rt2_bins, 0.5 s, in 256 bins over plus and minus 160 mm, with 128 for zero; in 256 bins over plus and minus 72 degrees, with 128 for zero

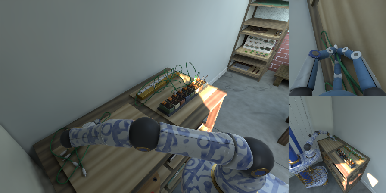R 678 196 880, 41 -62 -66, -28 61 -74, 1, tips 0 -13 146, 6 3 146, -6 3 147. Base. Camera 106 406 1537, 56 -55 -63, -72 -69 -3

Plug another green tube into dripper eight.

0 128 128 134 128 128 128 255 128 128 128 128 128 128 128 128 128 128 128 128
